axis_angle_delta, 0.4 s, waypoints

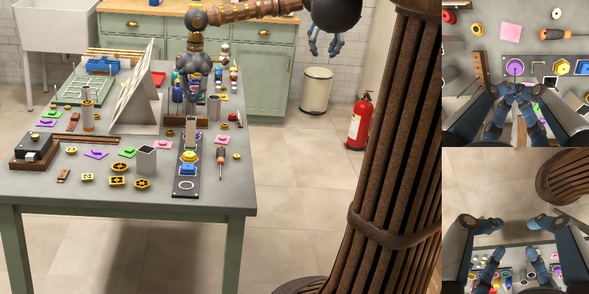R 525 -302 307, 0 0 -100, 0 100 0, 69, tips 0 -45 179, 44 0 179, 0 44 179, -44 0 179. L 640 253 178, 0 0 -100, -99 -11 0, 0, tips 0 7 179, 9 0 179, 0 -10 179, -8 0 179. Base. Camera -679 1238 872, 67 -57 -48, -62 -78 6

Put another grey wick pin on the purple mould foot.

right position: 0.0 0.0 0.0; rotation: -0.61 -0.79 0.06 0.1; gripper: 6.9; index: 0.0 0.0 0.0; middle: 0.0 0.1 0.0; ring: -0.1 0.0 0.0
left position: -0.2 -0.1 -1.5; rotation: -0.10 -0.98 -0.18 0.1; thumb: 0.0 -1.5 -0.9; index: -2.2 0.0 -1.4; middle: 0.0 2.2 -1.5; ring: 2.2 0.0 -1.4
base: 0.0 0.0 0.0
